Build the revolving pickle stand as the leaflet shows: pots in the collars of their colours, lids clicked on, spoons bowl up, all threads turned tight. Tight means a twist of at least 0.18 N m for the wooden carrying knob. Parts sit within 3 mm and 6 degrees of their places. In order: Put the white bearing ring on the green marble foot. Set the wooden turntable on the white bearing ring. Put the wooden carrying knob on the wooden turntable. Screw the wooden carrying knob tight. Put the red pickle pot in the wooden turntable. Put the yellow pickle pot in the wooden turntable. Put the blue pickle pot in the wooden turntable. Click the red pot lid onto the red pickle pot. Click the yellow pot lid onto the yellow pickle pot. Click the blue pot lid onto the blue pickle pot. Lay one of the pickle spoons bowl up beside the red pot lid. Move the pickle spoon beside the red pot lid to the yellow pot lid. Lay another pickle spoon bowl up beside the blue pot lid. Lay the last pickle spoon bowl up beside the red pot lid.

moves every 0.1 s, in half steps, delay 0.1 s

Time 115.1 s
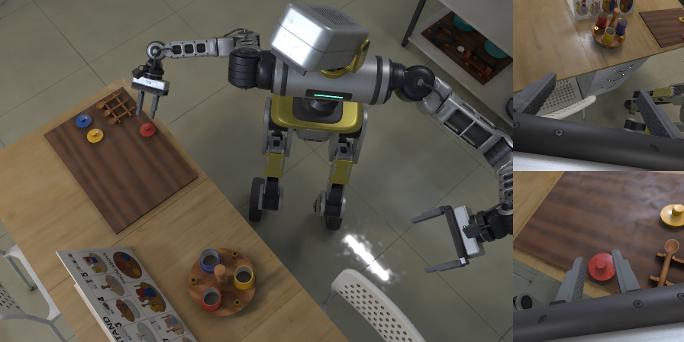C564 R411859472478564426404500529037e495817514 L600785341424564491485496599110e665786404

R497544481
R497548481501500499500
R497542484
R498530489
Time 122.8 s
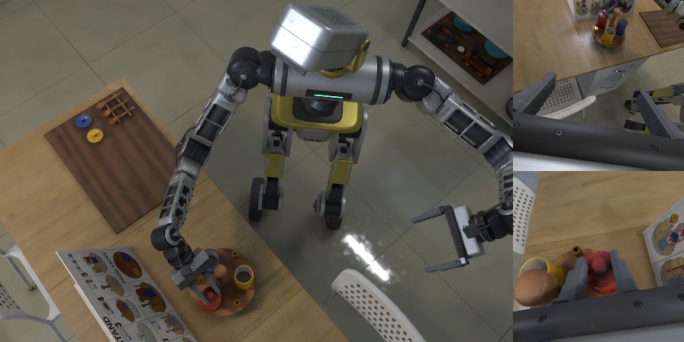C564 R474847323553563444427500431032e458825424 L600785341424564491485496599110e665786404

R473498532
R452494554501504501500
R439492570500508500500
R430496587500514500500e470512589
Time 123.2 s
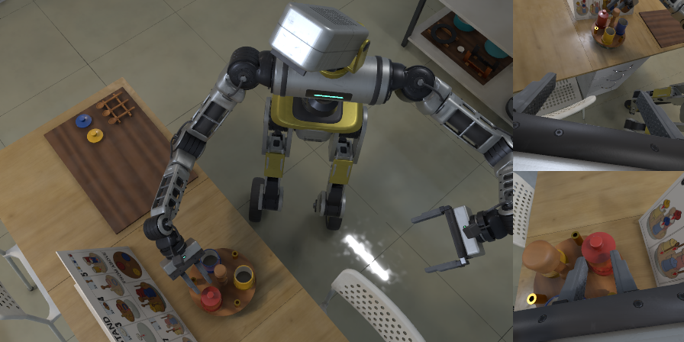C564 R462846336550564442424500435032e452825434 L600785341424564491485496599110e665786404

R425500594500522500503e480514604
R425504596501532499500e489512614
R425506596501542499500e503510618
R424510598500546500500e518510616
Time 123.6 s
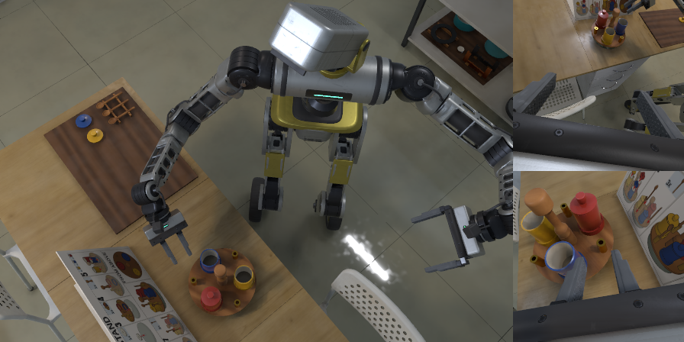C564 R446847357533564431410501457035e450828458 L600785341424564491485496599110e665786404

R422512596500546500500e532510608
R424514598501548499500e543510596
R422512599500548500500e552506588
R422514602500548500500e557504578
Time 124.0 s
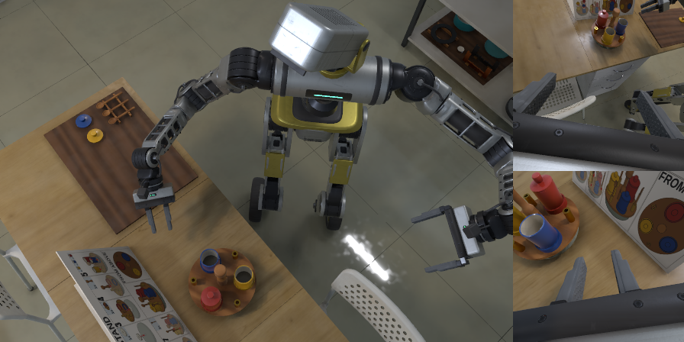C564 R429849378508564424400500490035e458830480 L600785341424564491485496599110e665786404

R423516603501550499500e560504567
R423516603501550499500e561502556
R422514605500548500500e558500547
R423516606500548500500e555500537
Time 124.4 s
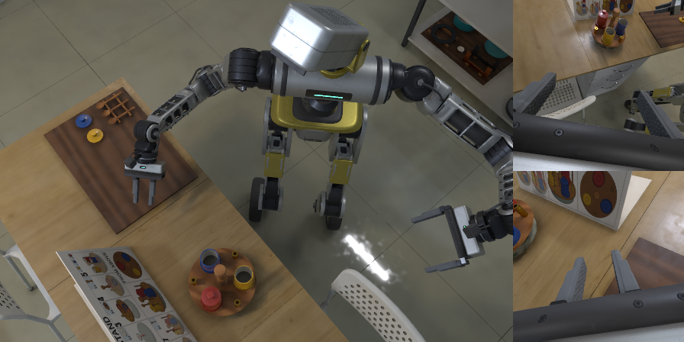C564 R413851401481564426403501526035e470830493 L600785341424564491485496599110e665786404

R425516608500548500500e551502527
R425516608503548500500
R425516608503548500500
R426516606500548500500
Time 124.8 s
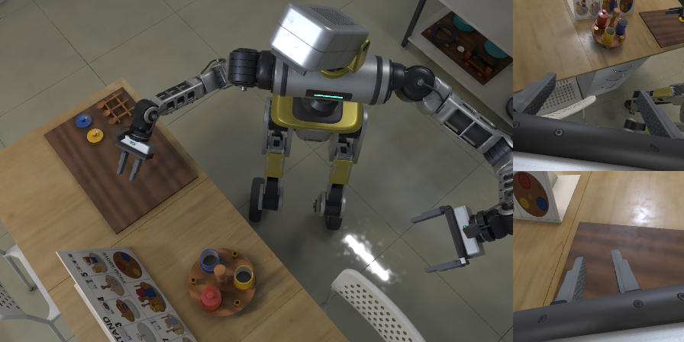C564 R398854422459565436416501555035e480830498 L600785341424564491485496599110e665786404

R427514608500548500500
R427512608500544500500
R429512607500536500500
R432512604501528501500
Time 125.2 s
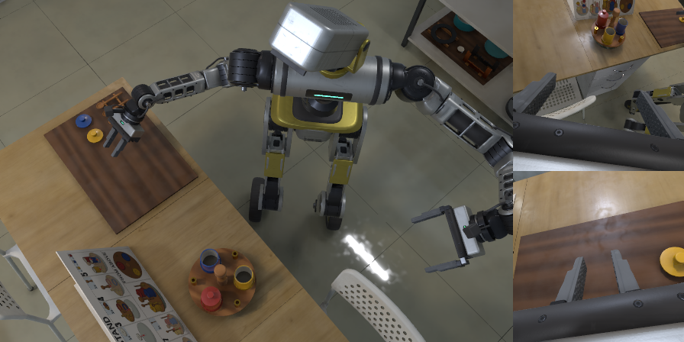C564 R383857445441565452438501578035e482830499 L600785341424564491485496599110e665786404

R437510597501518501500
R447508579500510500500
R461504559
R475502535
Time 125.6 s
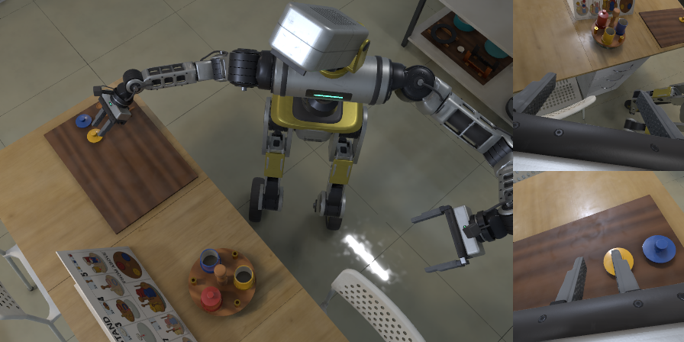C564 R371858462437565457445501583035e476826502 L600785341424564491485496599110e665786404

R488502519
R495500507
hold
R500500500
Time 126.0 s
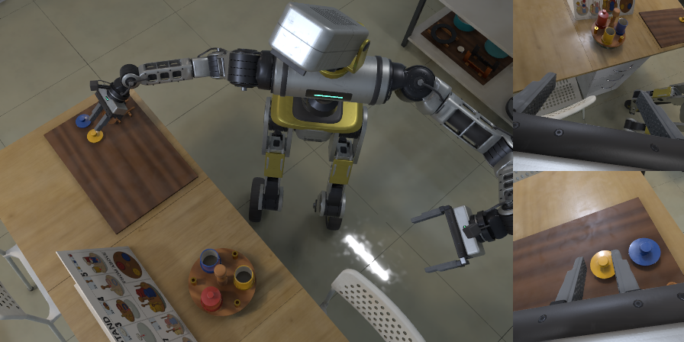C564 R369859465437565457445501583035e475825502 L600785341424564491485496599110e665786404

hold
R499502499
R495514497
R489528494
R486540491501502501500
R484544491e489516472
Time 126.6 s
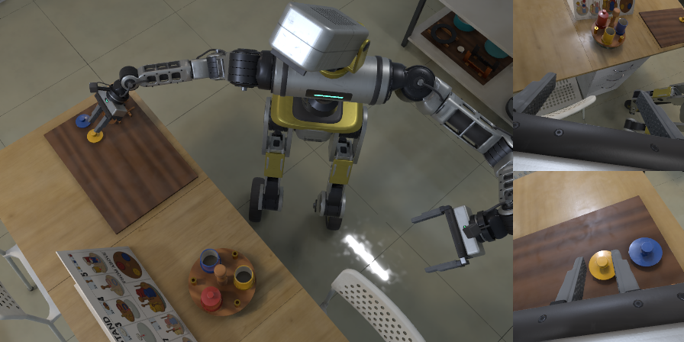C564 R368863464437565457445501584035e473826500 L600785341424564491485496599110e665786404

R485536492501500501500
R489526494
R495514497
hold
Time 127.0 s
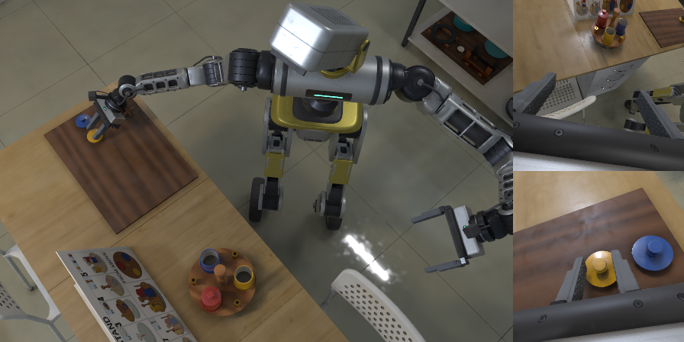C564 R365870462436564458445500584035e471828496 L600785341424564491485496599110e665786404

R500500500
R500500500500500500465
hold
hold
